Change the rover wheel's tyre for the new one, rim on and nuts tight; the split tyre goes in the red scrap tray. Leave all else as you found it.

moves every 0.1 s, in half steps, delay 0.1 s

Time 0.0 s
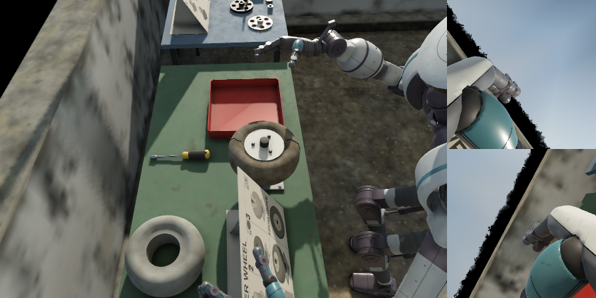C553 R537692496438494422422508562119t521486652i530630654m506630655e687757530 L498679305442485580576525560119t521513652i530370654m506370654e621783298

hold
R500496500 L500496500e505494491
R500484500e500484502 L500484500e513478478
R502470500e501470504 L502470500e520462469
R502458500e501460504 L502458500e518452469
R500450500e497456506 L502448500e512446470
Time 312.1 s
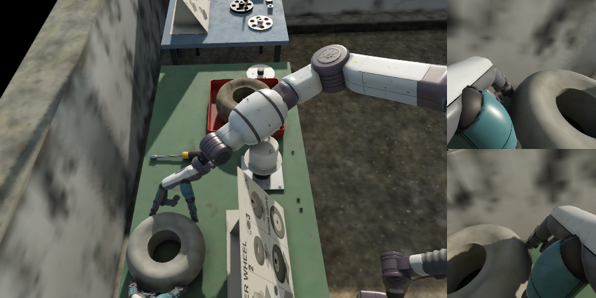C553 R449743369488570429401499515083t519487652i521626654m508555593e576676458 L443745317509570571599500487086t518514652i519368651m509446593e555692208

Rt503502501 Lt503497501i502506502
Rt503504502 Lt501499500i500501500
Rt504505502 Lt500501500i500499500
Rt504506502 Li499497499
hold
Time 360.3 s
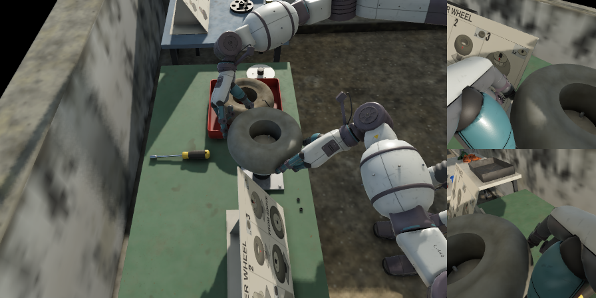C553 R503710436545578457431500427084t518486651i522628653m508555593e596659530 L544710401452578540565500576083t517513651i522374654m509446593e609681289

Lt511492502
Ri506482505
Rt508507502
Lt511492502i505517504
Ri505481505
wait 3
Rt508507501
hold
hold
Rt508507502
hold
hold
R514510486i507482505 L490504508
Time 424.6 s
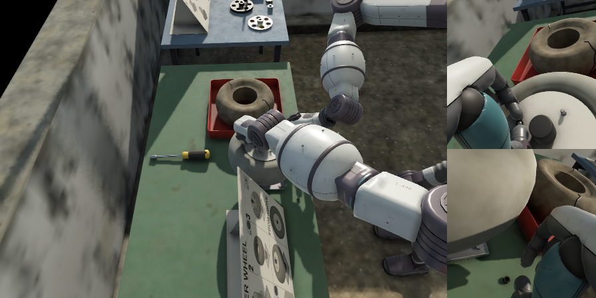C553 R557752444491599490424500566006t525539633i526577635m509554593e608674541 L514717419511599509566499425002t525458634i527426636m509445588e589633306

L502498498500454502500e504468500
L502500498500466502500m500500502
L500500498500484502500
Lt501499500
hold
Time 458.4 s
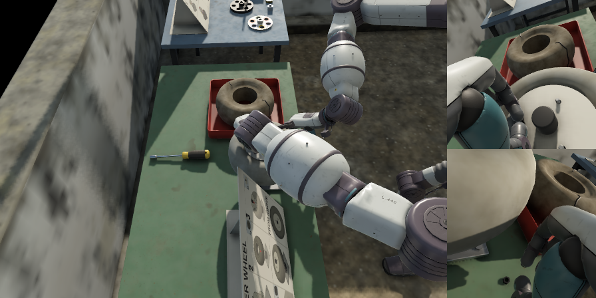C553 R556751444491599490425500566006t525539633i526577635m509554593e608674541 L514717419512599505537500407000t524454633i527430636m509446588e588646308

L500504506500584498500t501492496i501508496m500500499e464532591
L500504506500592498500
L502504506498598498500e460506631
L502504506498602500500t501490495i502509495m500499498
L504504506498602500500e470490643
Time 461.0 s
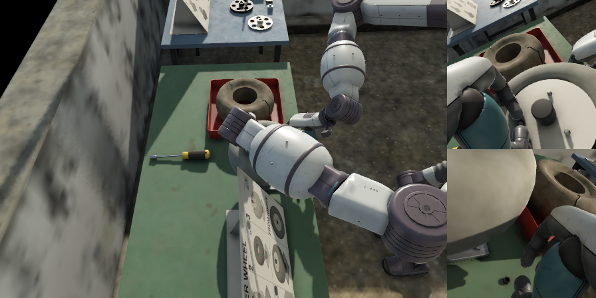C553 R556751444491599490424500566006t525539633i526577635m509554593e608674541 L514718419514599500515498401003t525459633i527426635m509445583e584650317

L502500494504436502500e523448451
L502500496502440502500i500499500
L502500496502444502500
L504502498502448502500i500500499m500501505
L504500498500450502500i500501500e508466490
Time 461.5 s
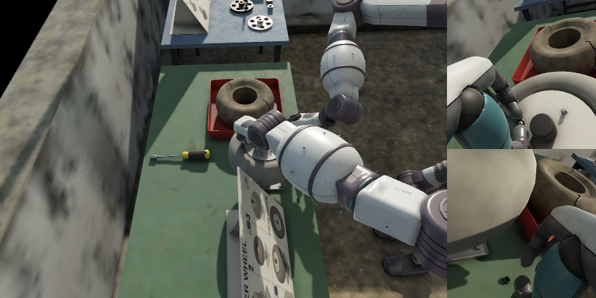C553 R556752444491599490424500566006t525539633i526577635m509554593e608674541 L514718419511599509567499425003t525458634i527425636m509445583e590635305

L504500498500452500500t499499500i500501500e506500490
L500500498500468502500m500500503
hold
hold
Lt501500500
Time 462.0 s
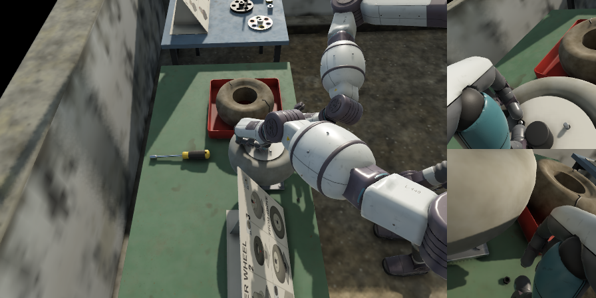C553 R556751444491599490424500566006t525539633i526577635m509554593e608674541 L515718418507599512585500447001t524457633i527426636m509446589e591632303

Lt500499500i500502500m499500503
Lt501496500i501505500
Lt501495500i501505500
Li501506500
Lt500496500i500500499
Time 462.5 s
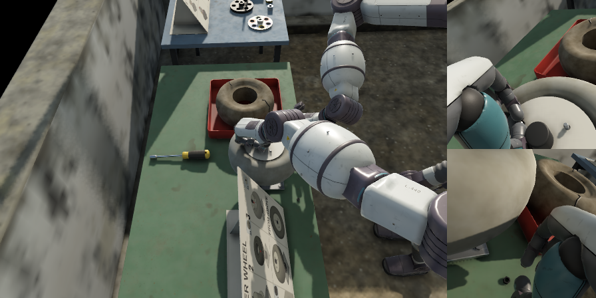C553 R556751444491599490424500566006t525539633i526577635m509554593e608674541 L514717418507599512585500447000t524454634i527429636m508446592e591632303

Lt500497498i500504497
L502502500500502498500m501500498
Li501506498
Lt501497498m500500497
hold
L502502500500502500500t501495497i501506497m500500497
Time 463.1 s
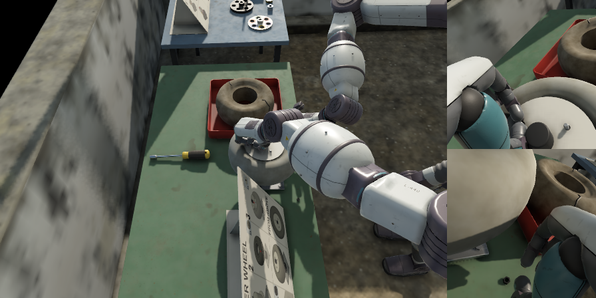C553 R556751444491599490424500566006t525539633i526577635m509554593e608674541 L514717419508599512584500446000t524454633i527430636m509446590e591632303

L502502500498518500500e498494504
L500502502500538500500t501494497i501507497m500500498
L498502502500550500500
L498502502500552500500t501492496i502508496m500500499e496566504
L500504502502556500500
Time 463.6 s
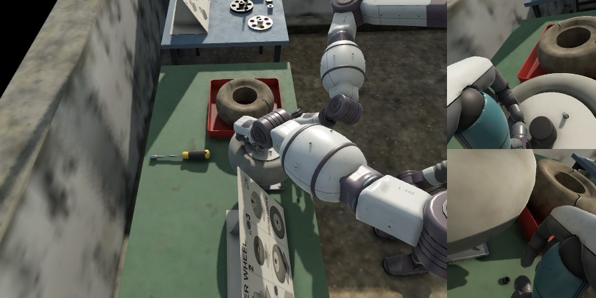C553 R556751444491599490424500566006t525539633i526577635m509554593e608674541 L514717419510599508565499424000t525454633i527429636m509446587e590634304

L500504502502558498500t501491495i502509495m500500498
L500504504500560498500
L500504506500568498500t500490495i501511494
L500504506500580500500e466536579
L500504506500590500500
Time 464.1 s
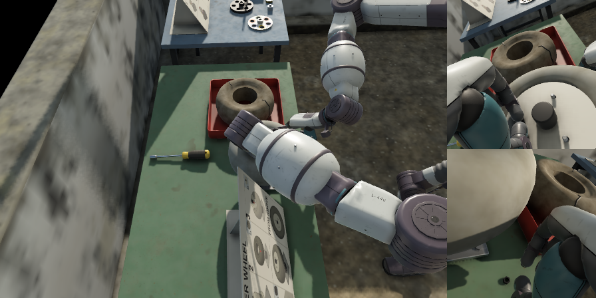C553 R556751444491599490425500566006t525539633i526577635m509554593e608674541 L514717419514599502512500401000t525454633i527429636m509446585e586651312

L502504506498596498500t500489494i502512494m500499499e457510623
L502504508498602498500
L504504508498604498500t501487493i503513493m500499498e466492649
L504504506496586498500
L504502504496548500500
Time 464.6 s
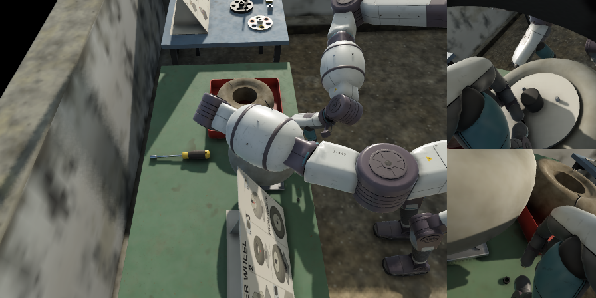C553 R556752444491599490425500566006t525539633i526577635m509554593e608674541 L514717420510599492429501430000t525455634i528430636m509445583e577653344

Lt501485492i502514493m500500499
hold
L502502496t501483491i500514492m500500499
L502498496502502500500
Li499515491m500500498
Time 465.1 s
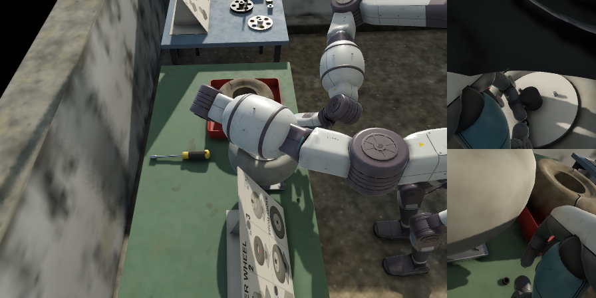C553 R556752444491599490425500566006t525539633i526577635m509554593e608674541 L514717421509599489421500439000t524455634i529431636m509445582e575653354

L500500500
L500500500498500500500t504482490i503516490
L502500498
Lt502481489i501517489m500500499
hold
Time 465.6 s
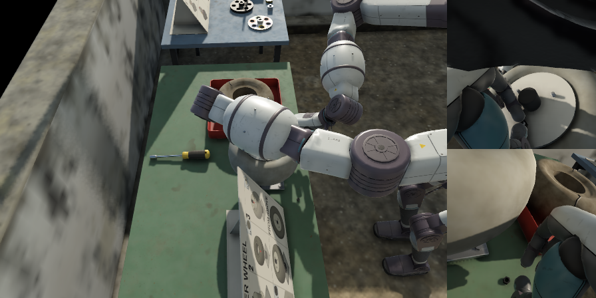C553 R556751444491599490424500566006t525539633i526577635m509554593e608674541 L514717421508599490420501440000t523454634i528431636m509445580e576653353

Lt504481488i504518488
hold
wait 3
L500502500t502488493i502511493
L502504498498498500500t500498499i500502499
L502504498496498500500t500501500i500499500
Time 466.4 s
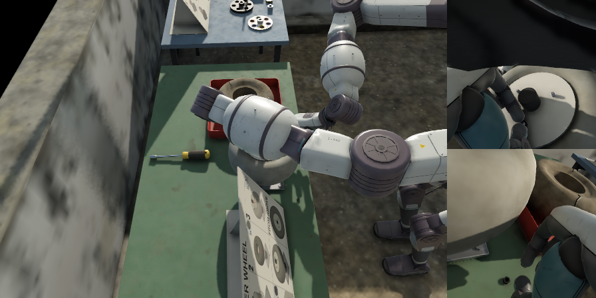C553 R556751444491599490424500566006t525539633i526577635m509554593e608674541 L514717421508599490420501440000t523454634i527431636m509445580e576653353

L500504498498492500500
L498504496500456500500t501501500i500498500
L498502492500416500500t500502500e519510383
L498502488502398500500t500505500i499496500e532504353
L500500488502394502500t501509501i499492500m500501505e542500351
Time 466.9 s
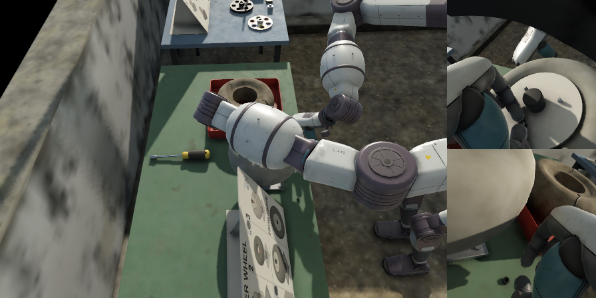C553 R556752444491599490424500566006t525539633i526577635m509554593e608674541 L514718421511599490444498417000t523456633i527430635m509445580e577654341

L502498492502400502500t501512501i498489500m500500507e544492367
L502498496504408502500t502510501i499490500m500500507e541468389
L502500496506432502500t501503500i500496500m500500507
L502498498506468502500m500500507e517480462
Lt499498499i500502500
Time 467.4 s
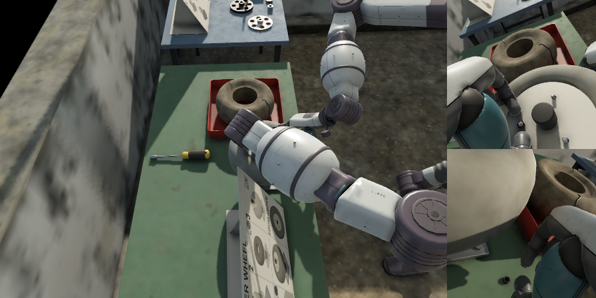C553 R556751444491599490424500566006t525539633i526577635m509554593e608674541 L514717419514599502525498403016t525468634i526418635m509445588e586648311

Lt500493497i501507497m500500499
L500502500t501489496i502511496m500500496
Lt500500501i500500501m500500501
Lt499503501i499497502
L500500498t499505502i498494502
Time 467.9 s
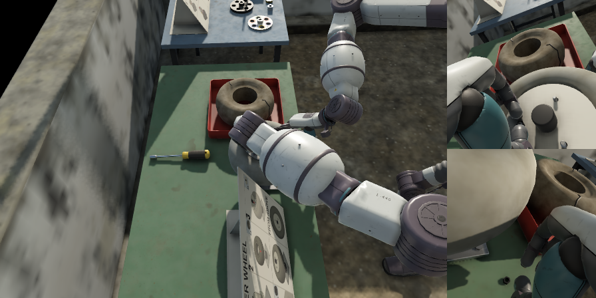C553 R556751444491599490424500566006t525539633i526577635m509554593e608674541 L514717419514599504528500404002t525459631i527427633m509445589e587647310

Li499497501
hold
hold
L498500500500524500500t500497500i500504500
L496502502500548500500t500495500i501505500
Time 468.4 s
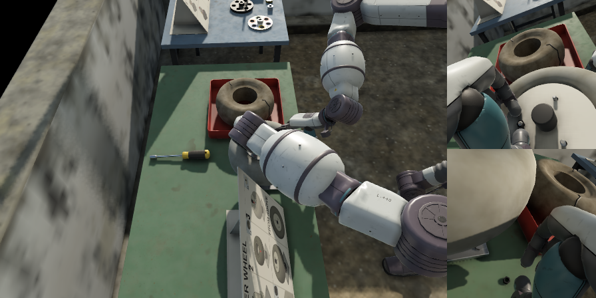C553 R556751444491599490424500566006t525539633i526577635m509554593e608674541 L514717419513599504526500403011t524464633i526420636m509445593e587647310

L496504506500556500500i501505500
L498502506498554500500t500497500i501505500e474510565
L500500504498536498500t500498500i500505500
Lt500498500i500505500
Lt500497500i500505500
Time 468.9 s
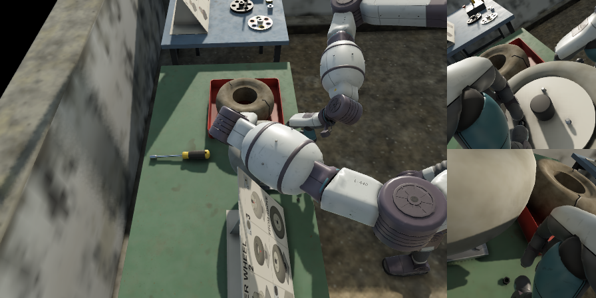C553 R556751444491599490425500566006t525539633i526577635m509554593e608674541 L513718420514599498485500401001t524458633i527428636m509445593e582652323

L500500498500502500500t500496500i501505500
Lt500496500i500500499
Lt500496500i500500499
Lt500501500i500502499
Lt501498498i501506498m500500499
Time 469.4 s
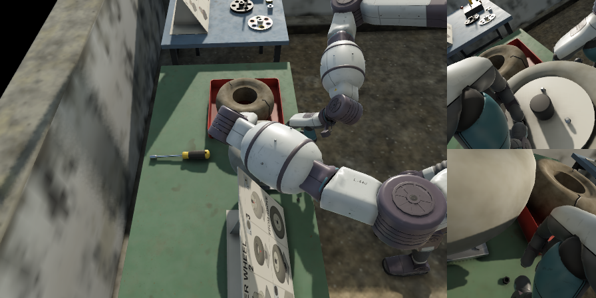C553 R556751444491599490424500566006t525539633i526577635m509554593e608674541 L513717420514599498484500401000t524454633i527430636m509445593e582652324

L500502500500502500500m500500497
Li501505498
Lt500497499i501505498m500500497
L500502498500506500500t500496499
L502502498500528500500t500495498i501506497m500500498
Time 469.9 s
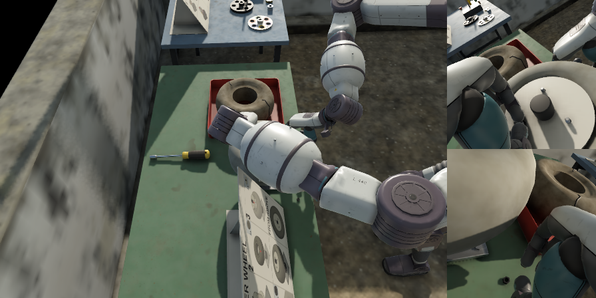C553 R556751444491599490424500566006t525539633i526577635m509554593e608674541 L513717420514599497482500402000t524455633i527431636m509445589e582653324

L502502500500554500500m500500498e478504571
L502504504498568500500t501495497i502508496
L502504504498568500500t501494497m500500498
L502502500498544498500
Lt500492497i501509496e495492526
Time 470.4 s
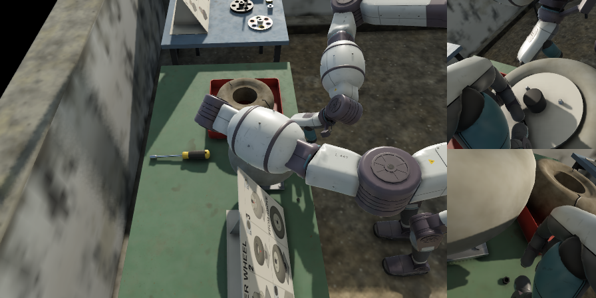C553 R556752444491599490425500566006t525539633i526577635m509554593e608674541 L514717421511599492437500422000t525455633i528431636m509445587e577653342

L500502496
Lt500491496i501510495m500500499
Lt501493496i502508496
Lt501498499i501503499
L502504496t500501500i501500500m500500501
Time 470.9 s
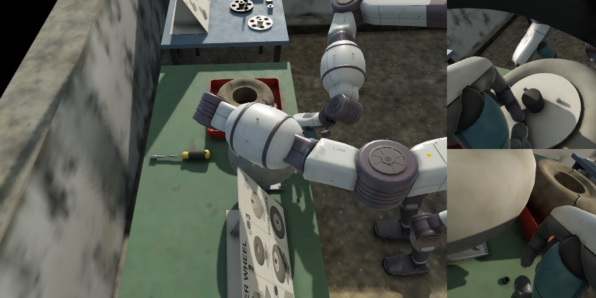C553 R556751444491599490424500566006t525539633i526577635m509554593e608674541 L514717420511599490435500424000t524455634i527430636m509445586e576652345

Li500499500m500500501
L502502496500494500500t500502500
L498502496500464502500t500502500i499498500
L498502496500432502500t500504500i499496500e523504401
L498500492502416500500t500508501i498491500m500500502
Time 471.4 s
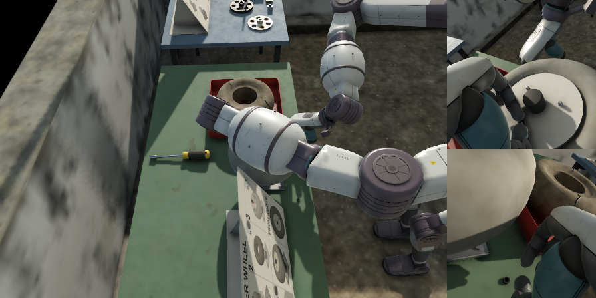C553 R556751444491599490424500566006t525539633i526577635m509554593e608674541 L514718420512599491450498413000t524456633i527429636m509445586e577653340

L500500490502412500500t500511500i498488499m500500504e537490383
L500500494502412502500t500508501i498489499m500500505e539476391
L502498496504418502500t500505500
L502498498506448502500t500501500m500500503
L502500500t500497499i500502500
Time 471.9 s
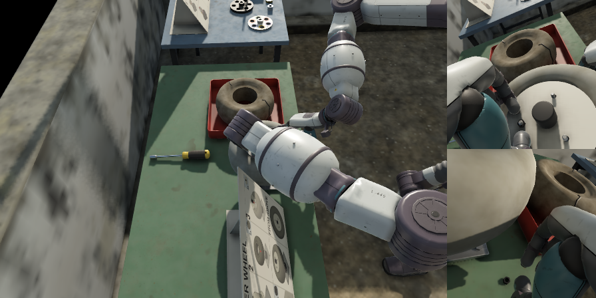C553 R556751444491599490424500566006t525539633i526577635m509554593e608674541 L514717419514599502525498403016t524467634i525415635m509445591e586648313

Lt501490496i502509497m500500498
Lt500498500i500502500m500500501
Lm500500501
Lt500498500i500503500m500500499
R498506498t500502500 L500490500t500502501i500502501m499500500
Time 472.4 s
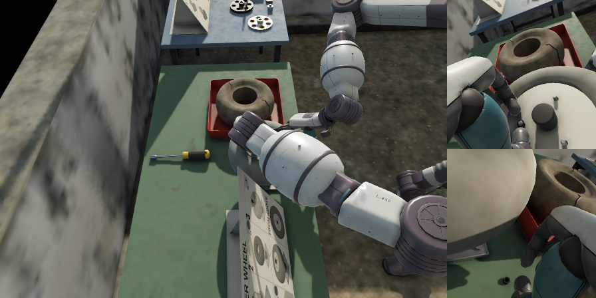C553 R556751444491599490424500566006t525539633i526577635m509554593e608674541 L514717419514599504528500404011t524463633i526418634m509445593e587648310

R494518492t500504499i500497499m500500499 L500474500t500498500i501504501e500478498
R492528488500498500500t500501500i500499500m500501500 L502452494500496502500t500497499i500503499m500501500
R492534490t500503499i501497499m500500499 L507434480500492504500t499500500i500501500m500500501
R498532494t500505499i501496498m500500496 L517438454504482510500t500501500i500501500e538452431
R500522498t500506498i501495497 L532458417510468518500t500496499i501506499m500500498e573448386
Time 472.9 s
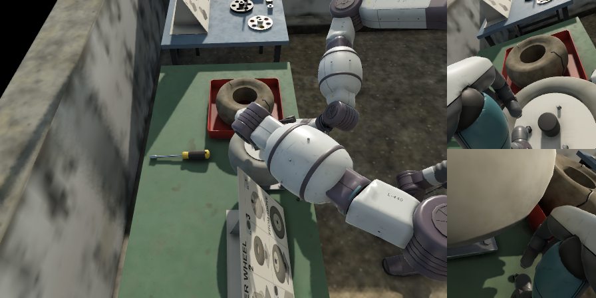C553 R555758442491599490424500565002t525542632i527574635m509554592e608677539 L515706416511599505532501405005t524460632i526423634m508446592e589642306

R500510498t499498501i499501501m500500502 L543478391515458522500t500501501i500500501m500500501e602464361
L549486383517456524500t500500501m500500501e616476365
Rm500500503 L547488389515458524500
Rt500497502 L541488401513460522500
R500504502i500501500 L540494409512464518500
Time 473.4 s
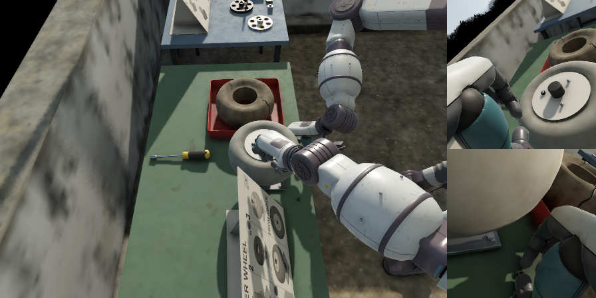C553 R555760441491599490424500565001t524542632i527574635m509554593e608679538 L524700390488598516561521423006t524461633i527423636m508446593e615633273

L538492411513464520500
L537492407513462520500
L539492405513462520500
L538492409511464520500
L534492417509466520500
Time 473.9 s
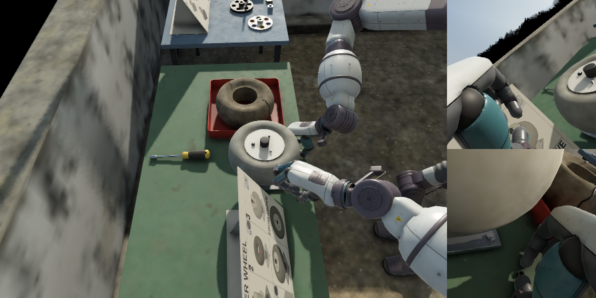C553 R555760441491599490424500565003t524541634i527575635m509554593e608679538 L535697363461590520578543455006t524461633i526423636m508446593e646643253

L526494429508470516500
L520498441506474514500
L513500458504482510500
L509500472502488506500
L504500486
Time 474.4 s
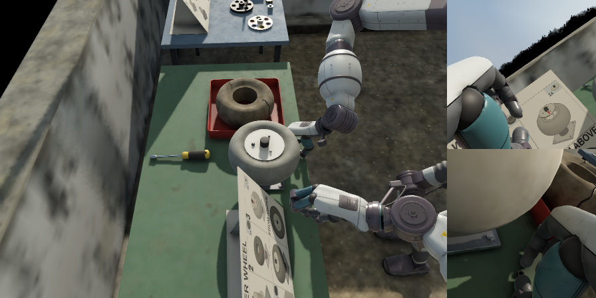C553 R555760441491599490424500565003t524541634i527575635m509554593e608679538 L541695347446583516579556476006t524461633i526423636m508446593e666646247

hold
hold
hold
hold
R500498500t500502499
R500496498t500505499i500496500
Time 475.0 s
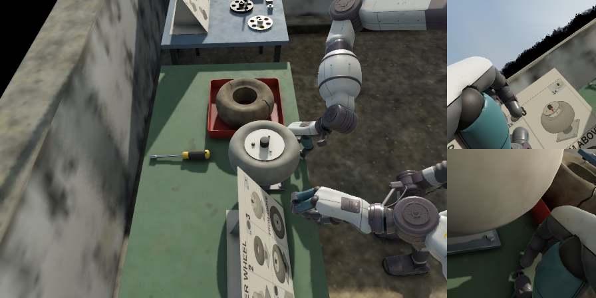C553 R555760442491599490424500565003t524541634i527575635m509554593e608679538 L541695346446583514580556478006t524461633i526423636m508446593e667646246

Rt500506500
Ri500495500
Rt500503500i500495500
R500500500500498500500t500503500i500495500
Rt500501499i500499499
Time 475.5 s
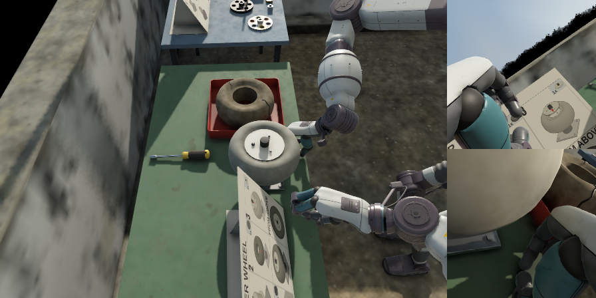C553 R555760441491599490424500565000t524546634i527571636m509554593e608679538 L541695346446583514580556478006t524461633i526423636m508446593e667646246

Rt501504497i501496497m500500497
Rt501507495i501494495m500499496
Ri501493496
Rt501509496i501492496m500500496
R500490500m500500496
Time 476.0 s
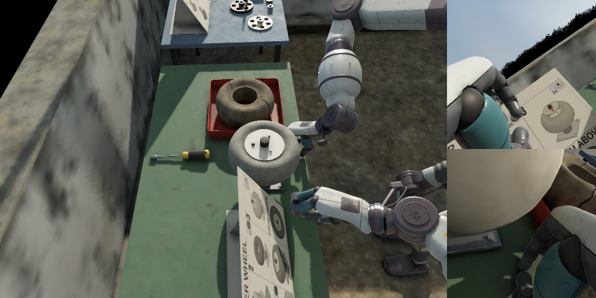C553 R555760441491599490423500564000t524546633i527570635m509553589e608679538 L541695346446583514580556478006t524461633i526423636m508446593e667646246

R500480500m500500496e496484502 L500504500502498500500
R500472500i502492496m500500496 L506518506502496494500
R500468500500498500500 L510536512502492488500
R500456500500496498500m500500496 L517556524504486482500e462510511
R498440500500494498500 L521570535505480476500e446516515
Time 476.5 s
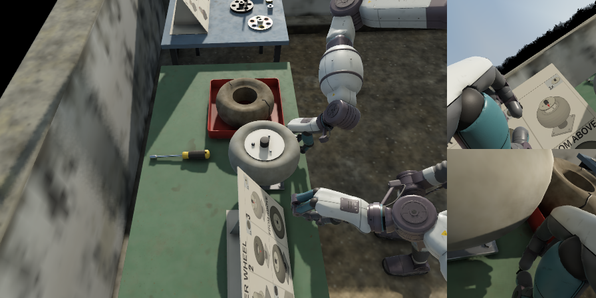C553 R555754441491599489423500564000t524547633i528571636m509554583e607675539 L542699347449585514583553481006t524461633i526423636m508446593e665647247

R498422502500494500500 L524578555507476468500e419524528
R500408500500494500500t501508496i501491495m500501498e496450516 L526584575507474462500
R498394500500490500500e496442518 L523572593507472462500
R496384498500486500500e499436520 L519562606507472462500
R488380496500480498500m500502499e503432522 L515562606505474466500
